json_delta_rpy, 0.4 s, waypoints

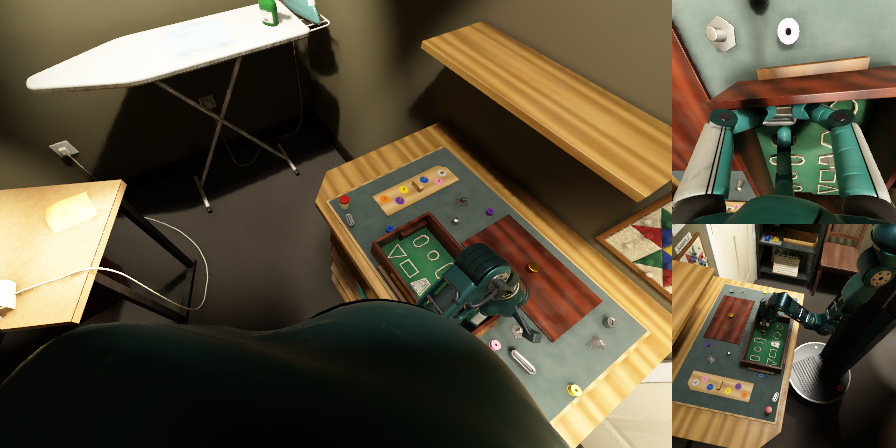R 390 -193 44, 5 -6 -100, -32 94 -7, 25, tips 0 -19 151, 17 10 151, -21 12 152. Base. Camera 91 29 702, 47 22 -86, 43 -90 0

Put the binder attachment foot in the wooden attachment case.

{"arm": {"position": {"x": 4.5, "y": -25.3, "z": 56.7}, "rotation": {"roll": 1.1, "pitch": -1.7, "yaw": -7.7}, "grip": 0.21, "thumb": {"thumb_x": 0.0, "thumb_y": -4.2, "thumb_z": 1.0}, "index": {"index_x": 3.7, "index_y": 2.4, "index_z": 0.8}, "middle": {"middle_x": -0.3, "middle_y": 0.2, "middle_z": 0.8}}}
